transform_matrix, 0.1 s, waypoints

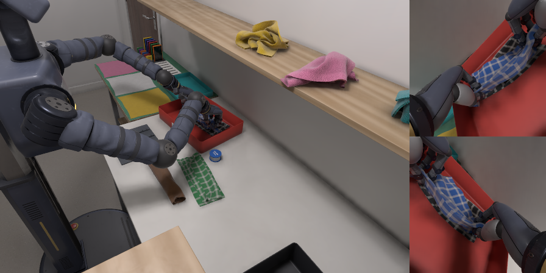R 667 5 848, 6 1 -100, 92 39 7, 0, tips 15 41 124, 23 52 126, 5 53 126, -13 47 122, -28 49 110. L 637 178 849, 7 1 -100, -100 4 -7, 0, tips 16 -36 125, 21 -50 125, 8 -50 126, -13 -47 121, -27 -49 109. Base. Camera 154 -889 1588, 37 69 -62, 89 -47 1
right matrix: -0.388 0.919 0.065 0.667 0.922 0.388 0.014 0.005 -0.012 0.065 -0.998 0.848; gripper: 0.000; thumb: 0.015 0.041 0.124; index: 0.023 0.052 0.126; middle: 0.005 0.053 0.126; ring: -0.013 0.047 0.122; little: -0.028 0.049 0.110
left matrix: -0.035 -0.997 0.066 0.637 -0.999 0.036 0.010 0.178 -0.012 -0.065 -0.998 0.849; gripper: 0.000; thumb: 0.016 -0.036 0.125; index: 0.021 -0.050 0.125; middle: 0.008 -0.050 0.126; ring: -0.013 -0.047 0.121; little: -0.027 -0.049 0.109
base: 0.000 0.000 0.000

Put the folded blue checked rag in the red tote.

right matrix: -0.385 0.920 0.081 0.667 0.923 0.385 0.011 0.005 -0.021 0.079 -0.997 0.849; thumb: 0.020 0.075 0.106; index: 0.019 0.032 0.116; middle: 0.005 0.041 0.120; ring: -0.013 0.048 0.122
left matrix: -0.036 -0.996 0.082 0.638 -0.999 0.037 0.014 0.179 -0.017 -0.082 -0.997 0.850; thumb: 0.020 -0.074 0.106; index: 0.019 -0.031 0.116; middle: 0.005 -0.038 0.120; ring: -0.013 -0.048 0.122
base: 0.000 0.000 0.001
